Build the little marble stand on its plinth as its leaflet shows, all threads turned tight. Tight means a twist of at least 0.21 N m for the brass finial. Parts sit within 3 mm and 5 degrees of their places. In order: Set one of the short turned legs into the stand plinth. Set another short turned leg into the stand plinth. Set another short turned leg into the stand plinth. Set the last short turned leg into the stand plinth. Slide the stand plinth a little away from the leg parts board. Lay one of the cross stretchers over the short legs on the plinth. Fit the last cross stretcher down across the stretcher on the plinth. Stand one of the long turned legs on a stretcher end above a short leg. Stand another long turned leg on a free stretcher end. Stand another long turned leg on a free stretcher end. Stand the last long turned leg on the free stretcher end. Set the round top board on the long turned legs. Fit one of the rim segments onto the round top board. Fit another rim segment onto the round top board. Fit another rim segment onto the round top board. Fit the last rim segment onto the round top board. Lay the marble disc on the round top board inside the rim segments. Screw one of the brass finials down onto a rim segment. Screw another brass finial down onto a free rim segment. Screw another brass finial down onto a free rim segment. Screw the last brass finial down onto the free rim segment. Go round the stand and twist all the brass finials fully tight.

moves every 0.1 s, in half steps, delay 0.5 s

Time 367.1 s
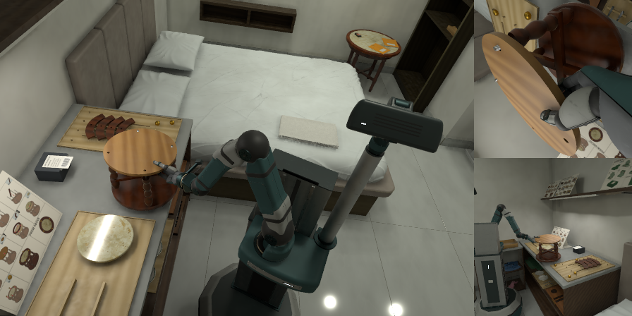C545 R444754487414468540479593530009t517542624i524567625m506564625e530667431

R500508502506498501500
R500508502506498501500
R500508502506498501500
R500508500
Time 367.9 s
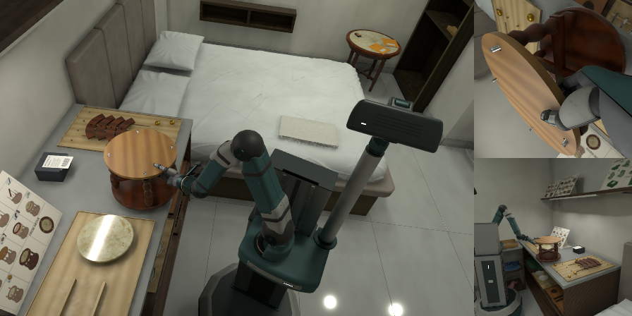C545 R444758487413468537481592535009t516542624i524567625m507564625e526670434

R500504500
R500498500
hold
hold
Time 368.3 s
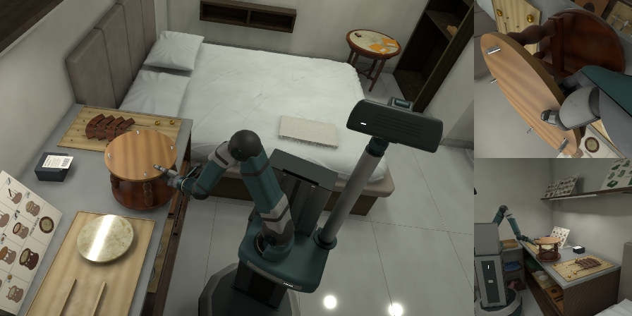C545 R444761487413468536481591536009t516542624i524567625m507564625e525671435

hold
hold
hold
Rt498524488
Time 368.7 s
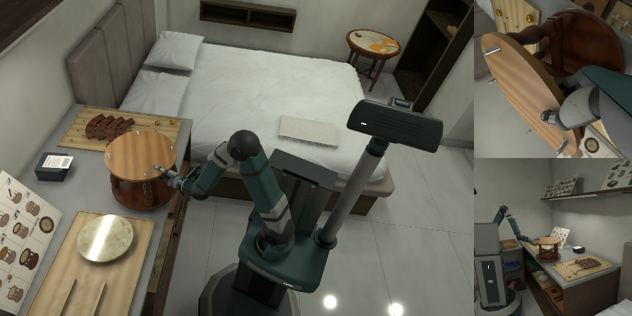C545 R444761487413468536481591536009t516542624i524567625m507564625e524671435

R500500500500500500500t498512496i499494499m500494498
Rt500499500i500501500m500501500
Rt500498500i500503500m500503500
Rt500496500i500504500m500505500
Rt499482500i500511500m500512500
Rt499480500i500511500m500508500
Rt499485500i500505500m500503500
Rt500494500i500497500m500498500
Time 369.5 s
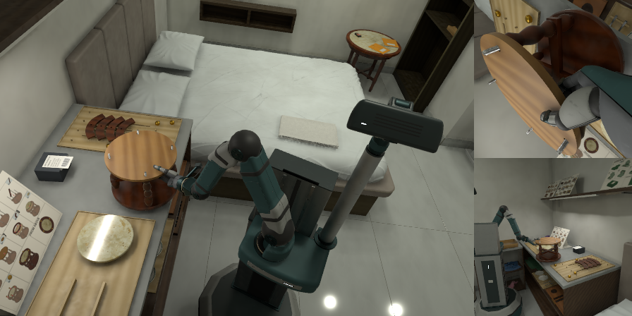C545 R444761487413468537482592536013t516540624i524570625m507566625e525671435

R504500497500500498500t500494500i500499500m500503500
R507498493497500496500i500499500
R513498488495500493500
R518498481492498487500
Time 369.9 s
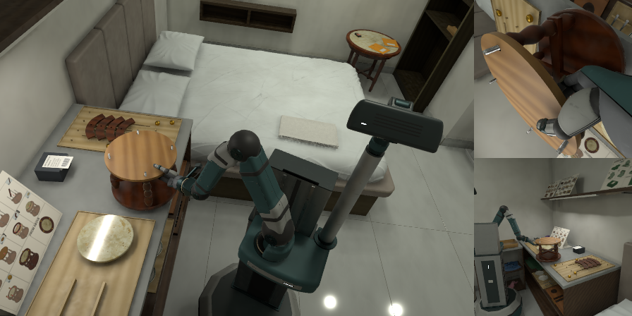C545 R444761487413468536481591536040t515522624i524580625m507574625e524671435

R525496472487498480500
R532494465484498474500
R537494461484496472500
R537494461482496470500
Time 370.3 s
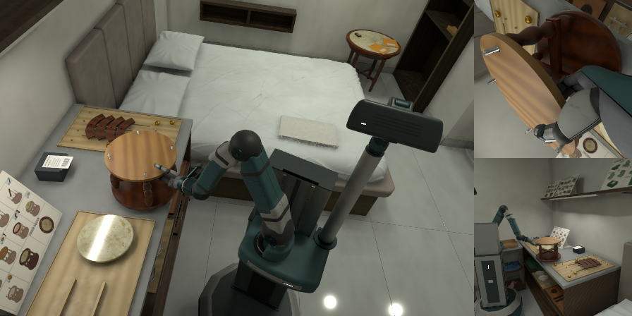C545 R446761486412471537484592534045t515517624i524577625m507577625e527670434

R531476463482496472500
R524450470485496476500
R516426482489498481500
R507408493494498487500
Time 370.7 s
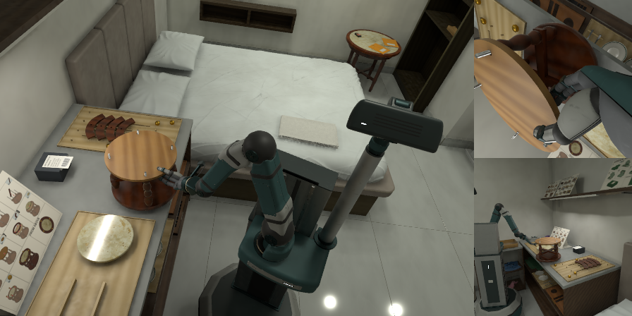C545 R453761478407493537502597523046t515516624i524577625m507577625e538663426

R500408498497500492500
R498420500497500494500
R498442500497500496500
R498462500
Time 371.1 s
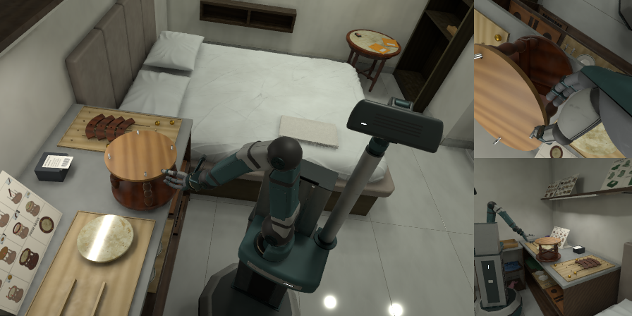C545 R458753473407510535516598515046t515516624i524577625m507577625e556659415

R498480500
R498492500500500500500
hold
hold
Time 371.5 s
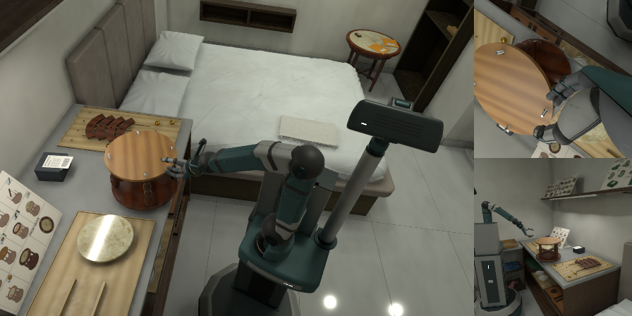C545 R458737473407515535521597512046t515516624i524577625m507577625e566659409

hold
hold
R500502500
hold
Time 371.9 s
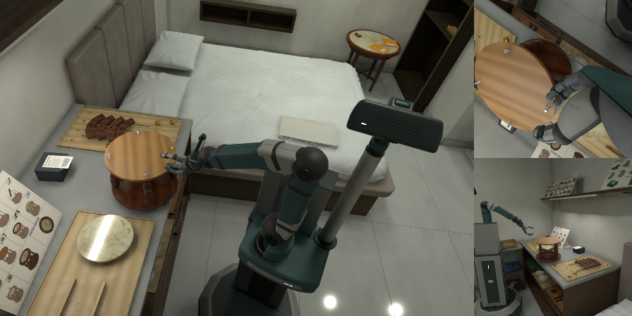C545 R458734473407515535521597512046t515516624i524577625m507577625e568659409

R500502500
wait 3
B497500495
B491500483
B481501467
B472501451
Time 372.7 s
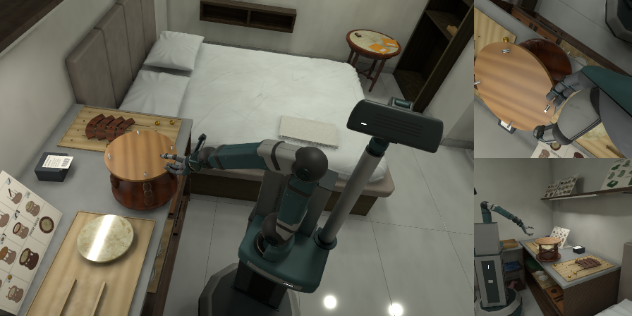C545 R458734473407515535521597512046t515516624i524577625m507577625e567659409

R503500504 B465502441
B461502432
B459503428
B460503429
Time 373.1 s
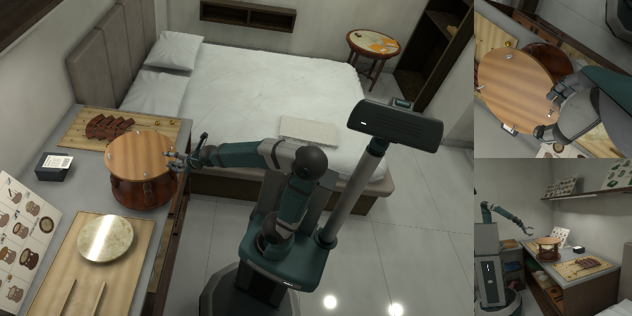C545 R462734481409515539521597511046t515516624i524577625m507577625e568659412

R500500500 B463502435
B468502446
B476501458
B485501474
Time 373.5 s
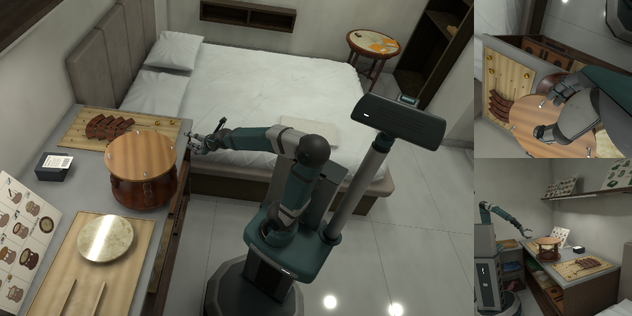C545 R486734519420515558523597506046t515516624i524577625m507577625e574659426

R497500496 B494500489
R497500496 B499500494
B501500490
B501500482
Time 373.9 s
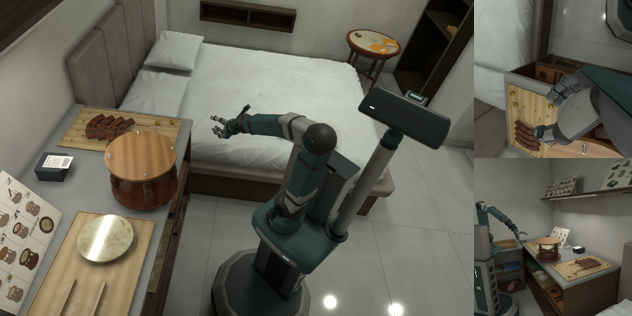C545 R505734539429515568524597503046t515516624i524577625m507577625e580659437

B500500475
B500500468
R500500502 B500500462
B500500456
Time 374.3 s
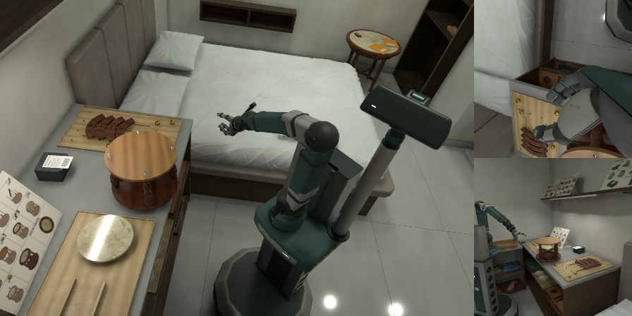C545 R508734542430515570524597503046t515516624i524577625m507577625e581659438

B500500451
R502500500 B500500445
B500500440
B500500434
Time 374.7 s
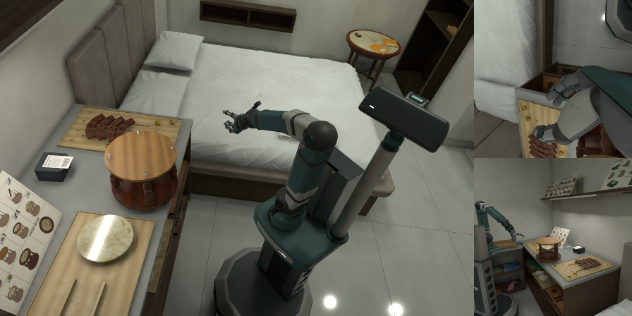C545 R517734549437515576524597500046t515516624i524577625m507577625e580659439

B500500430
B500500426
B500500423
R502500502 B500500420
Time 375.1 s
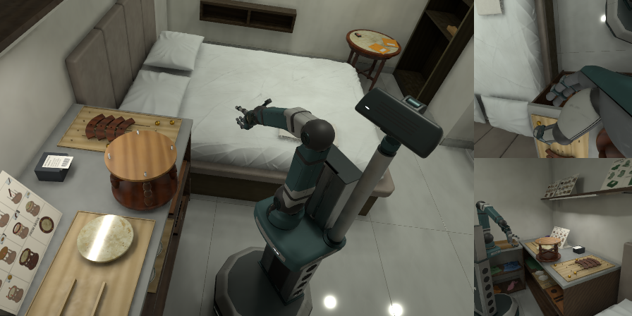C545 R533734559449515585524597497046t515516624i524577625m507577625e578659440

B500500418
B501500415
B501501413
B500501411
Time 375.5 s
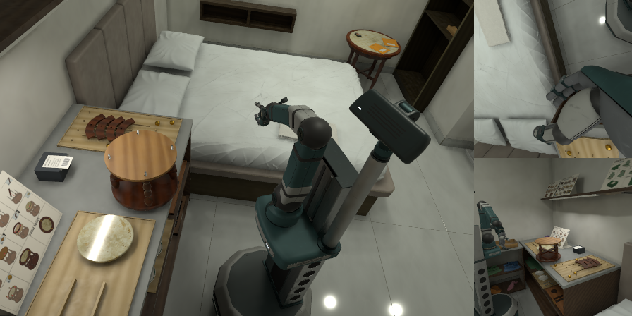C545 R556734569468515594523597492046t515516624i524577625m507577625e576659443

B500501411
B500500412
B500500412
B500500412
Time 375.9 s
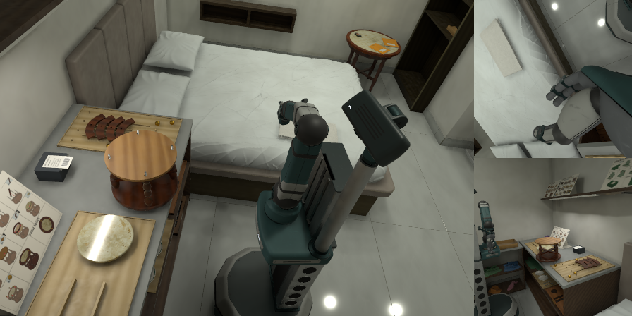C545 R586734573492515599520597487046t515516624i524577625m507577625e574659447

B500500413
B500500416
B500501419
B500501422
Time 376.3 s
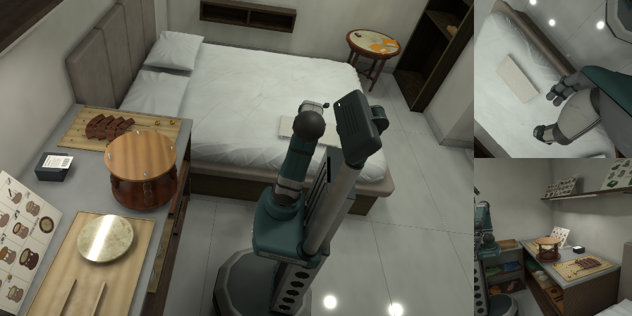C545 R617734570518515597516597482046t515516624i524577625m507577625e573659451

B500501425
B501501429
B501501434
B500501438
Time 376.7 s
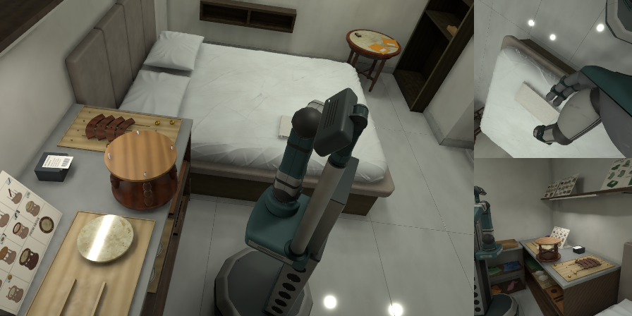C545 R645735560541515590511597479046t515516624i524577625m507577625e573659455

R500500500 B500501443
B500501449
B501501456
B501501461
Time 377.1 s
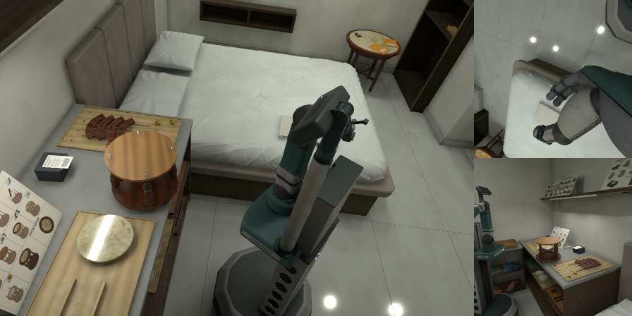C545 R668735545560515578506597477046t515516624i524577625m507577625e574659458

R500500500 B500501467
B500501473
B500501481
R498500500 B501501488
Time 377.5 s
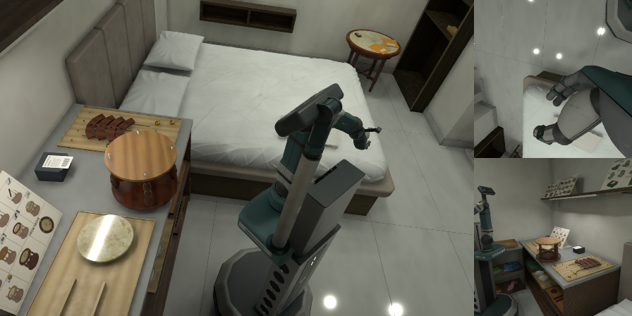C545 R679735534570515570503597476046t515516624i524577625m507577625e575659460

R498500502 B501501494
B504501495
B512501491
B524500482
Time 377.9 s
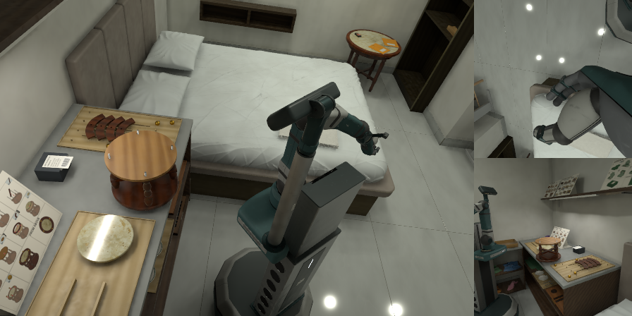C545 R685735526575515564501597476046t515516624i524577625m507577625e576659462

R498500502 B535500470
B544499459
B552498453
R500500500 B559497447
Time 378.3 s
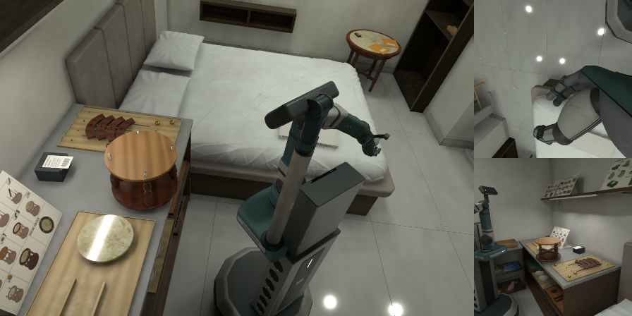C545 R685735526576515563500597476046t515516624i524577625m507577625e575659463

B565496445
B569495443
B571495443
B571495445
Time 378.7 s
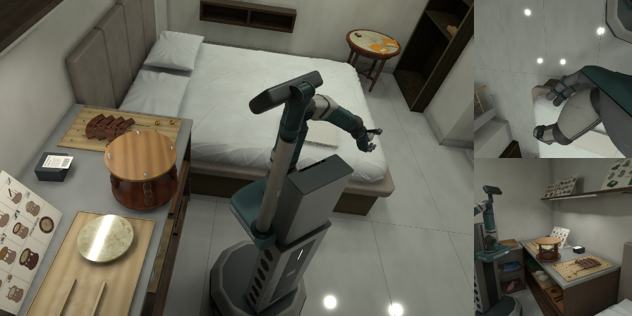C545 R681735533581515557498597476046t515516624i524577625m507577625e566659479

B569495447
B566495451
B561495456
B554496463
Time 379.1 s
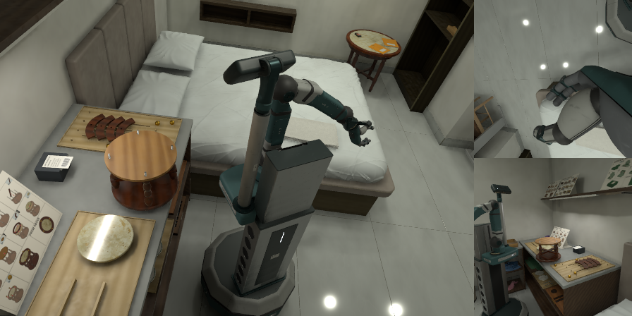C545 R677734542588515544495597477046t515516624i524577625m507577625e556659506

B545497471
B536497479
B525498485
R500500500 B514498494
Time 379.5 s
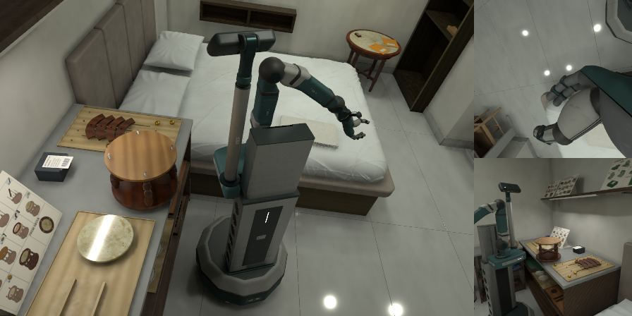C545 R675735552594515531492597477046t515516624i524577625m507577625e549659533

hold
hold
hold
hold
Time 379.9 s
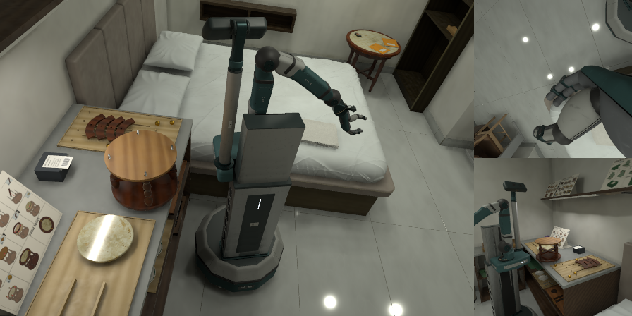C545 R674735558596515523490597478046t515516624i524577625m507577625e547659549

hold
Rt500499500i500501500 B500500500
Rt500494501i498508502m499490496
Rt500484501i496517501m498478483
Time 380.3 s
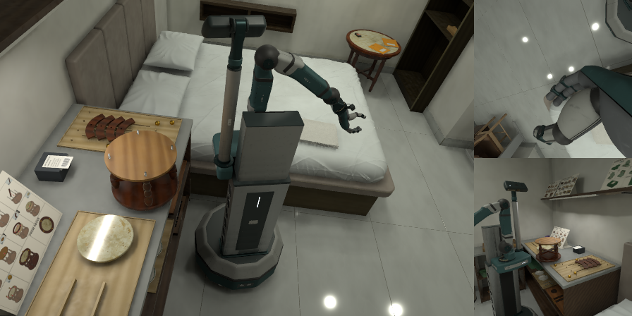C545 R673735559596515524490597478046t515516624i524577625m507577625e547659551

Rt500479500i493523499m499470464
Rt500477498i494520497m500478458
Ri495513497m501488471
hold
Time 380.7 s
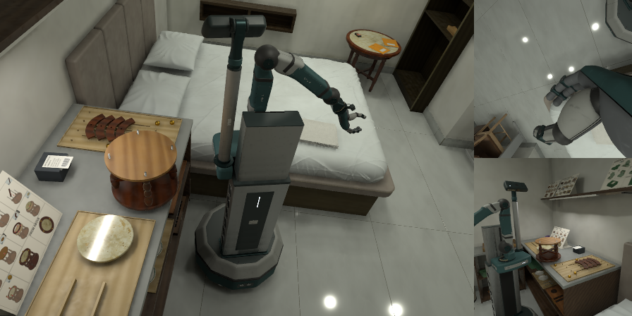C545 R673735559596515524490597478047t515515625i524579626m507576624e547659551

Rm501498493
hold
hold
hold
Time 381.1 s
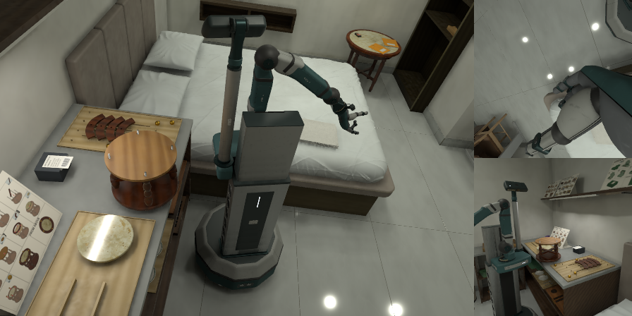C545 R673735559596515524490597478069t515490624i516604624m506545581e547659551

hold
hold
hold
hold
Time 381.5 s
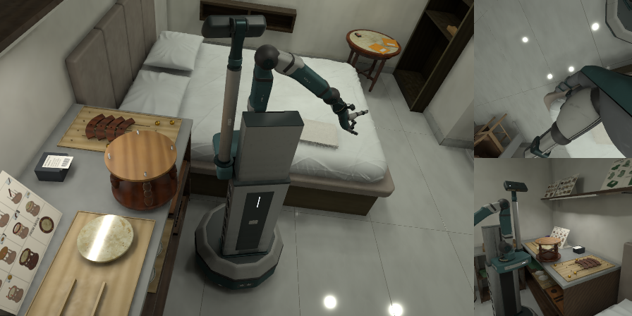C545 R673735559596515524490597478072t515488623i515606623m507543575e547659551

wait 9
R499500510498496500500t500516501i500482502
R497500523496490501500
R494500545492482499500t500514501i500485501
R493502566488474500500t500511500i500489500
R489502586486464498500t500513500i500489500
R488502603483458496500t500505500i500497500
R487502613481456496500t501514499i501489499m500500498
R486502617481454496500t500503500i500496500m499500500
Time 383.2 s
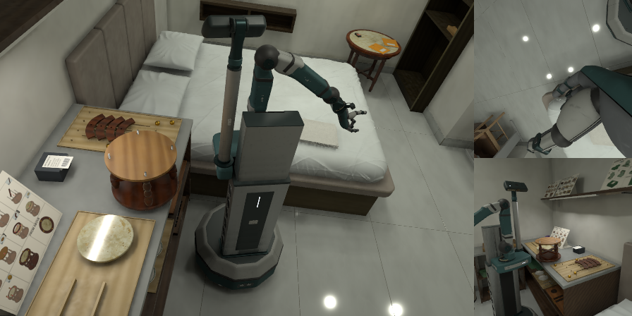C545 R673735564594516529492596475048t515503624i515589626m507543575e547659550

R482500618481454494500
R477502616481454494500t500503500i500495500
R473502617481454493500t499500500i500501500
R469502617483454492500t500501500m501500500
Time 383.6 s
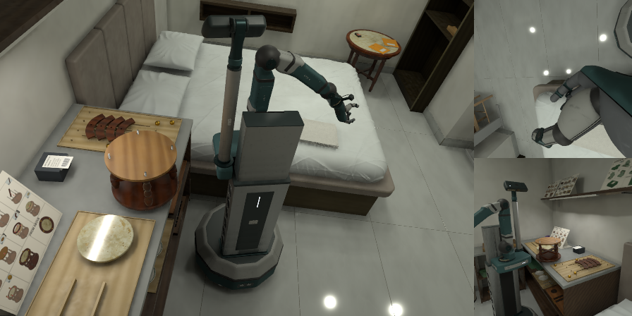C545 R670735584583519552502593462034t515513624i515580625m507543574e549659550

R463502616483454492500t500499500
R459502613483456490500
R455504611485456490500t500499500
R450502610485456490500
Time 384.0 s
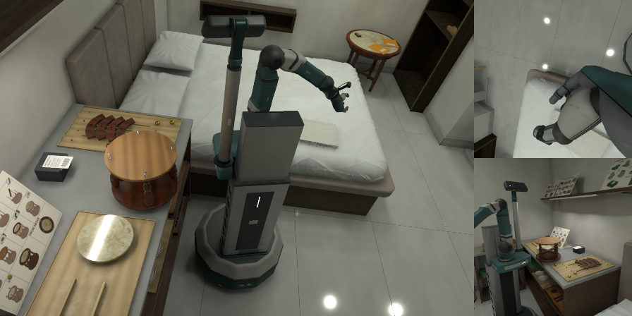C545 R665736611561526575522585453026t515518624i516575625m506543574e553659551

R444504607485456490500
R440504605486456488500
R433504602486456488500
R429504598486456488500
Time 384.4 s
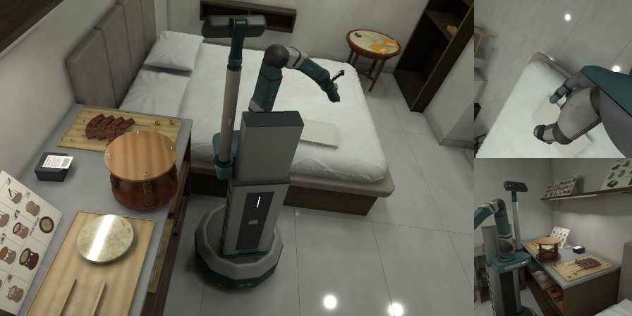C545 R657737630541532586540578452028t515517624i516577625m507543574e558659555

R422504593488456487500
R417504590488458487500
R415504586490458487500
R412506583490458487500
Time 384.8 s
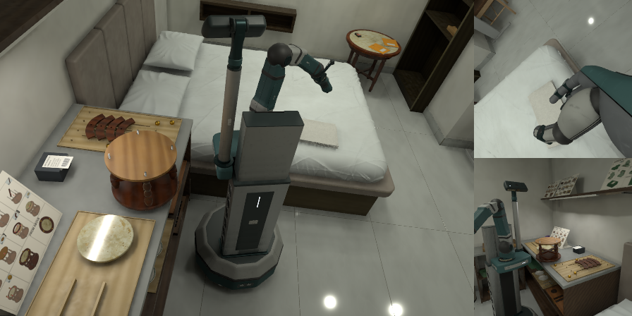C545 R643738653513540591562568461028t515517624i516577625m507543574e561659559

R408506579490458485500
R403506574490458485500
R398506568492458485500
R396508565492458485500
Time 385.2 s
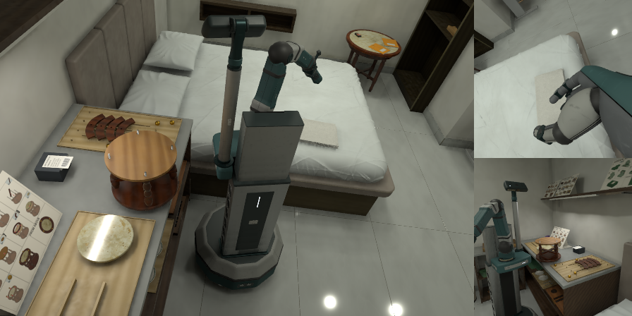C545 R628739669492547588576560474028t515517624i516577625m507543574e562660565

R393508561494458485500
R393508557494458485500
R390506551494460485500
R385508548494460487500
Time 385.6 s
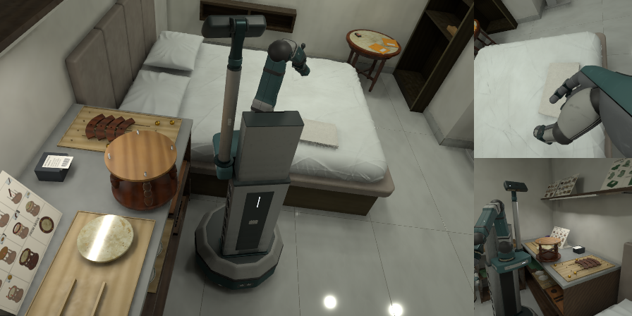C545 R609741683473555579586551495028t515517624i516577625m507543574e562661570

R385508542496460486500
R382510538496458484500
R382508534498458484500
R381508528498460486500
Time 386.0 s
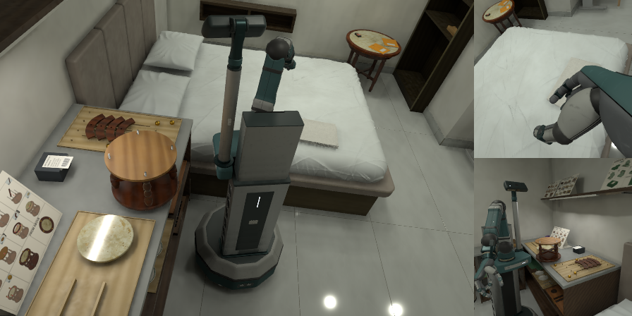C545 R588743694457562566589541519028t515517624i516577625m507543574e560663576

R380508524498462486500
R387510517498462486500
R425506510499476492500
R466502505
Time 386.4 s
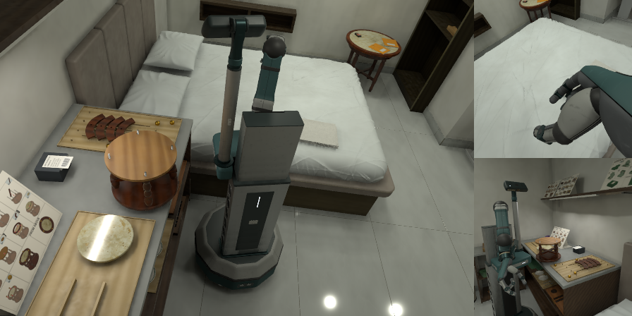C545 R564746701448570549584532543028t515517624i516577625m507543574e557664581

hold
hold
hold
hold
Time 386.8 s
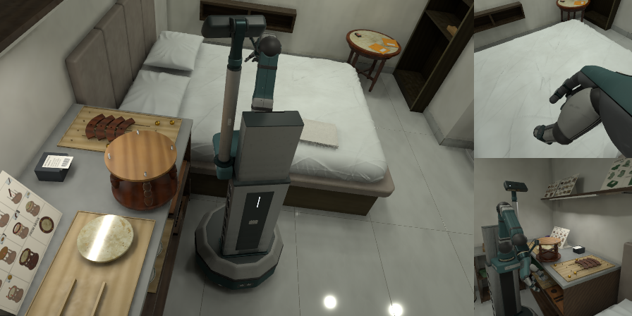C545 R544748704444575535574526562028t515517624i516577625m507543574e553666585

R500498498
hold
hold
hold
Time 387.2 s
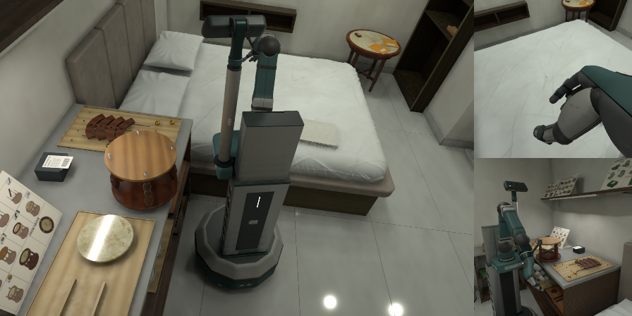C545 R543748704444575535574526562028t515517624i516577625m507543574e552666585

R452504504501484494500
R406510507500468486500
R381512504500460484500
R381512500500460484500
R382510494502460486500
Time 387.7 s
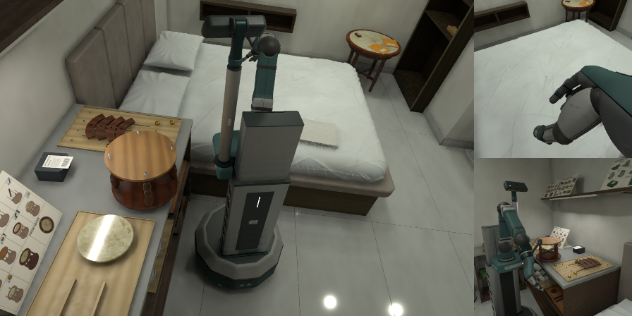C545 R542747704444575535574526562028t515517624i516577625m507543574e552666585

R379512488502460486500
R378514482502462486500
R380512478504462487500
R381512474504462487500
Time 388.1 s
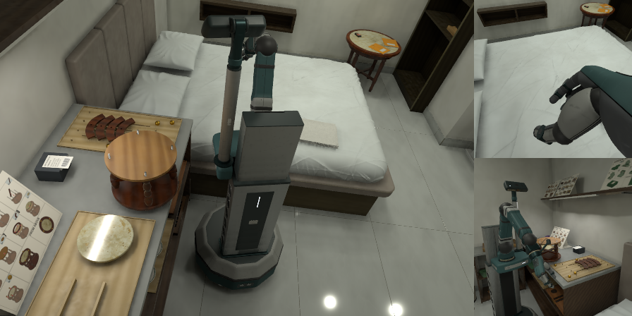C545 R524750704444580523561520577028t515517624i516577625m507543574e547667589

R381512470504462487500
R382514466504462487500
R384514461504462487500
R385512457504462487500
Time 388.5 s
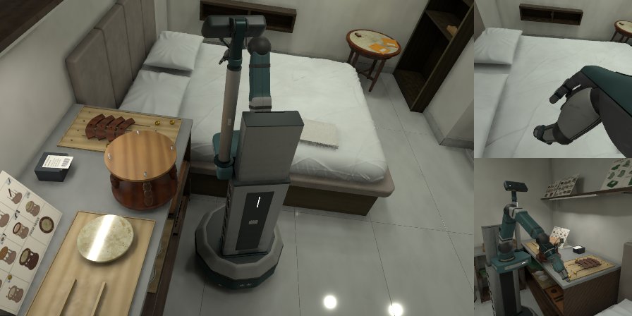C545 R498753701450586508536513593028t515517624i516577625m507543574e540670591

R387514453507462489500
R390514448507462489500
R393514444507462489500
R395514440507464489500
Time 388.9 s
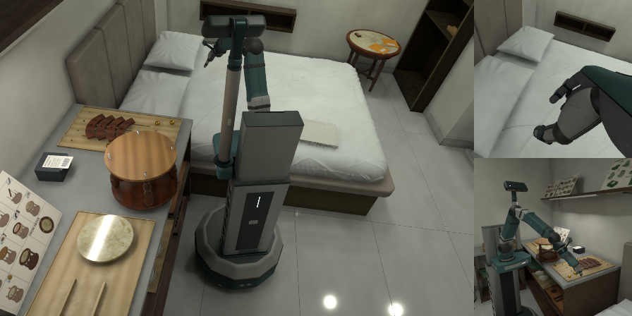C545 R478755695457590499513508599028t515517624i516577625m507543574e532672593

R396516435507464489500
R400516431509462489500
R403516426509462491500
R407516422509464491500
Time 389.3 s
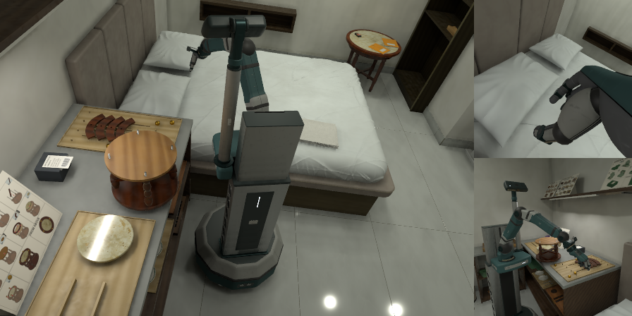C545 R455758685467594492486504599028t515517624i516577625m507543574e524675593

R410516419509464491500
R414516417509464491500
R415516413509462491500
R419516408509462493500
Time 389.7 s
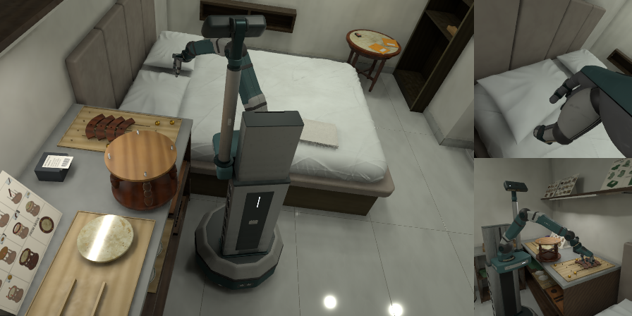C545 R435762672478597490460501592028t515517624i516577625m507543574e515678591

R424518403509464493500
R428518403509464495500
R432518400511464494500
R434516400511464494500
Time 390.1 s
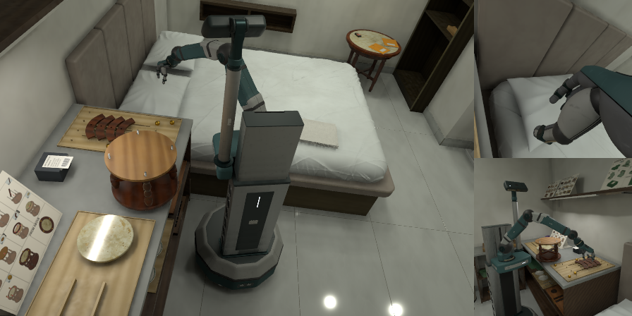C545 R418766655487599491437499578028t515517624i516577625m507543574e507681587

R434516398509464493500
R434518398509464495500
R434518398511464494500
R436518398511466494500
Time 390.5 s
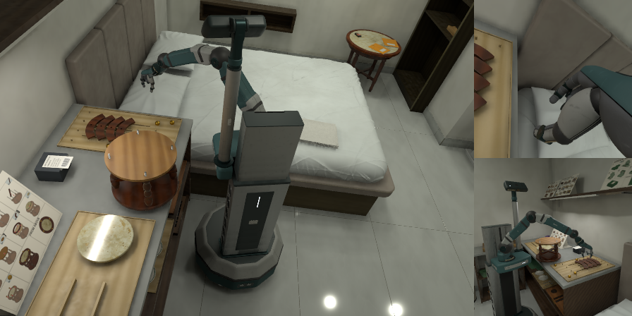C545 R403769636494600496419498559028t515517624i516577625m507543574e500684581

R438518401510466497500
R444516413510470497500
R454512428508476497500
R469508448504484499500
